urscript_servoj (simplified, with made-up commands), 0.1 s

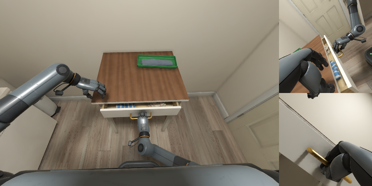R joints 1 14 -58 61 -105 -61 135, 456 -20 707, 77 -1 -63, 63 1 77, 0, tips 16 42 122, 24 49 123, 6 47 122, -13 50 119. L joints 20 64 -27 108 99 -68 -57, 497 234 903, 1 -5 -100, -9 99 -5, 50, tips 17 -14 123, 27 -80 125, 6 -80 124, -16 -80 121. Torso joints 695. Base. Head -2 54. Camera 122 -2 1440, 59 -2 -81, -3 -100 0
right: servoj([0.0089, 0.2419, -1.0140, 1.0580, -1.8263, -1.0563, 2.3623])
right: rq_move(255)
right: set_thumb([0.016, 0.042, 0.122])
right: set_index([0.024, 0.049, 0.123])
right: set_middle([0.006, 0.047, 0.122])
right: set_ring([-0.013, 0.050, 0.119])
left: servoj([0.3563, 1.1226, -0.4640, 1.8782, 1.7308, -1.1887, -0.9995])
left: rq_move(123)
left: set_thumb([0.017, -0.014, 0.123])
left: set_index([0.027, -0.080, 0.125])
left: set_middle([0.006, -0.080, 0.124])
left: set_ring([-0.016, -0.080, 0.121])
set_torso([0.695])
set_base([0.000, 0.000, 0.0000])
set_head([-0.0286, 0.9421])

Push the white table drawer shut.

right: servoj([0.0234, 0.2370, -1.0038, 1.0519, -1.8135, -1.0369, 2.3573])
right: set_thumb([0.021, 0.068, 0.109])
right: set_index([0.023, 0.035, 0.116])
right: set_middle([0.006, 0.045, 0.121])
left: servoj([0.3596, 1.1194, -0.4661, 1.8721, 1.7308, -1.1906, -1.0016])
left: set_index([0.027, -0.079, 0.125])
left: set_middle([0.006, -0.079, 0.124])
left: set_ring([-0.016, -0.079, 0.121])
set_base([0.000, 0.000, -0.0002])
set_head([-0.0309, 0.9426])
